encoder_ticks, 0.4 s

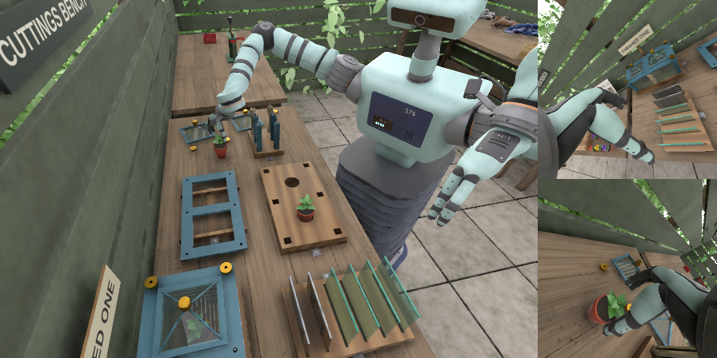R joints 110 92 -115 108 -142 105 -84, 461 -486 104, 0 0 -100, -1 -100 0, 72, tips 13 -3 104, 20 81 106, 6 81 105. L joints 111 84 -58 107 127 -112 86, 497 257 379, 0 0 -100, -100 0 0, 81, tips 13 10 103, 18 -89 104, 3 -90 105. Torso joints 197. Base. Camera 890 278 690, -48 -54 -69, -74 67 -1
3302,3099,737,3277,436,3246,1091,72,13,-3,104,20,81,106,6,81,105,3313,3007,1384,3261,3495,778,3027,81,13,10,103,18,-89,104,3,-90,105,197,0,0,2048

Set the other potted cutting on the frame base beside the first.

3223,3065,742,3265,437,3172,1173,61,13,3,105,20,77,106,5,77,105,3313,3007,1384,3261,3495,778,3027,81,13,10,103,18,-89,104,3,-90,105,197,0,0,2048
